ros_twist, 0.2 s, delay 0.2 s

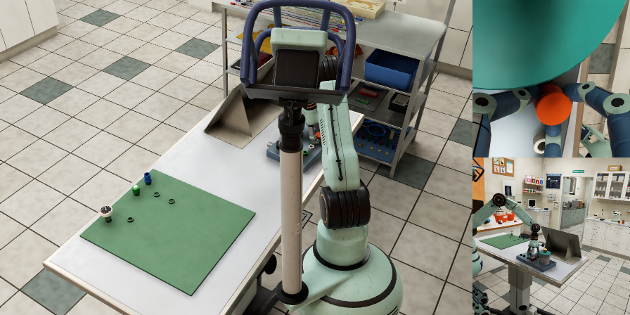R 442 -284 58, -14 -27 -95, -99 -3 15, 31, tips 0 -22 147, 20 11 147, -20 14 147. Base. Camera -721 733 1225, 67 -37 -64, -49 -87 0

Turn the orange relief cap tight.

twist: {linear: {x: -0.002, y: 0.000, z: -0.001}, angular: {x: 0.00, y: 0.00, z: 1.26}}
gripper: {position: 0.039}
thumb: {thumb_x: 0.000, thumb_y: -0.026, thumb_z: 0.003}
index: {index_x: 0.026, index_y: 0.011, index_z: 0.004}
middle: {middle_x: -0.026, middle_y: 0.018, middle_z: 0.004}
cmd_vel: {linear: {x: 0.000, y: 0.000}, angular: {z: 0.00}}
